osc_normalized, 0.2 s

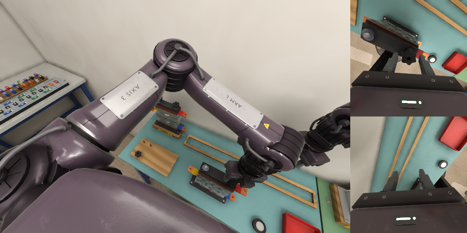R 519 -261 265, 0 0 -100, -87 -50 0, 52. L 348 -97 241, -1 0 -100, 37 -93 0, 52. Base. Camera 124 34 780, 56 31 -77, 48 -88 0

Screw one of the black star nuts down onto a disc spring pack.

[0.000, 0.000, 0.000, 0.000, 0.000, 0.000, 0.06, 0.005, 0.000, -0.001, 0.001, 0.001, 0.664, 0.06, 0.000, 0.000, 0.000]
